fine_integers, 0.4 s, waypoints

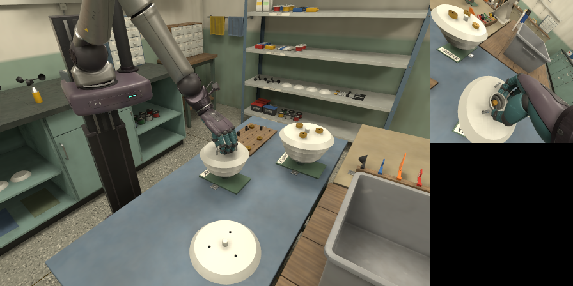R 462 274 143, -1 5 -100, 96 30 0, 39, tips 16 18 124, 20 73 125, 4 71 124, -13 67 121, -28 68 109. Base. Camera 1017 -152 577, -70 49 -51, 59 81 -3
46169,27406,14304,-18381,-24938,-554,3866,1591,1823,12417,2017,7251,12538,443,7125,12443,-1250,6691,12136,-2762,6847,10928,0,0,0

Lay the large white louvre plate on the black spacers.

46126,27416,13994,-18366,-24909,-504,2388,1778,3801,12015,1965,5728,12152,377,6931,12434,-1254,6763,12133,-2744,6916,10925,7,15,-1
